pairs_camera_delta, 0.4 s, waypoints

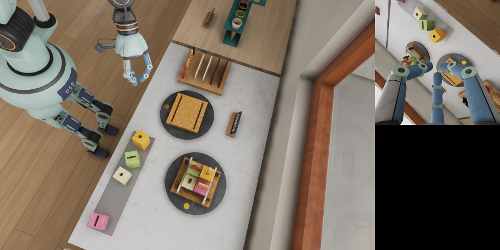R -166 -151 739, 3 77 63, 26 -62 74, 13, tips 0 -18 145, 11 6 144, -11 6 144. Base. Camera 1734, 7 -41 -91

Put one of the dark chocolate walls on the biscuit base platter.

position x=+24 y=-6 z=+49 rotation rx=+0.6 ry=-31.0 rz=-21.5 grip=+9 thumb thumb_x=+0 thumb_y=-1 thumb_z=+1 index index_x=+6 index_y=+3 index_z=+2 middle middle_x=-6 middle_y=+3 middle_z=+2
